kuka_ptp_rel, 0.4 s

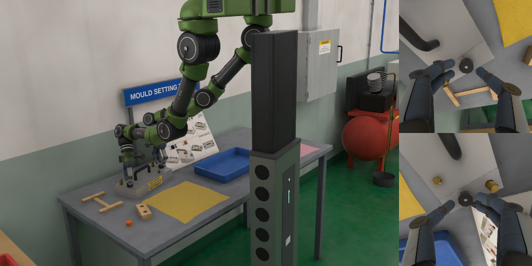R joints -15 36 38 21 -106 34, 575 -49 84, 3 0 -100, 95 -32 2, 39, tips 0 -29 145, 12 28 146, -12 27 147. L joints -6 22 62 -20 -113 -33, 556 205 85, 8 -2 -100, -80 60 -8, 39, tips 0 29 145, 12 -28 147, -12 -27 147. Torso joints 830. Base. Camera -740 1349 833, 57 -76 -30, -81 -59 -5

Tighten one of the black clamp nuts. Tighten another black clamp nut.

R: PTP_REL {A1 -5.54, A2 0.25, A3 -0.80, A4 -29.41, A5 0.77, A6 -44.57}
R: GRIP(39.0)
L: PTP_REL {A1 5.17, A2 0.10, A3 -0.29, A4 27.11, A5 0.19, A6 43.79}
L: GRIP(39.1)
